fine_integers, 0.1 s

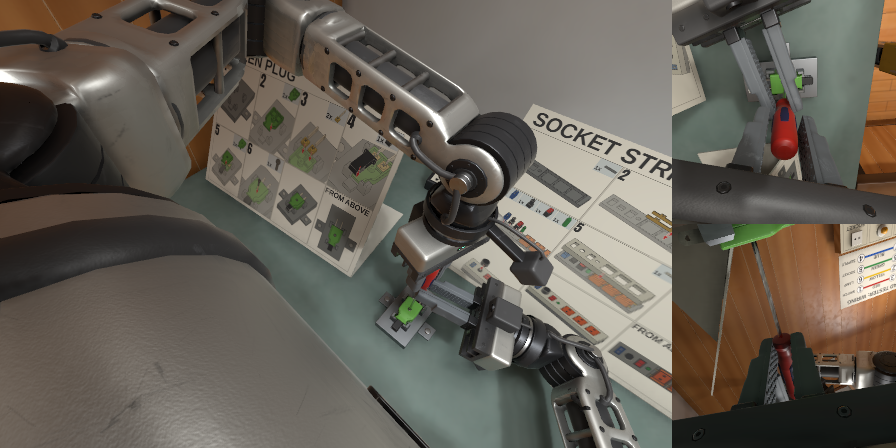R 324 105 913, -32 93 16, -94 -33 0, 14. L 322 115 945, 0 2 -100, -97 25 1, 27. Base. Head 46 53. Camera 92 53 1330, 42 43 -80, 72 -70 0
32420,10512,91300,-13136,9295,15363,1408,32212,11521,94458,-19145,24824,234,2707,0,0,0,7981,9201

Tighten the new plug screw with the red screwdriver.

32438,10502,91283,-13133,9297,15366,6,32187,11513,94454,-23564,20744,238,2767,0,-1,2,7976,9197
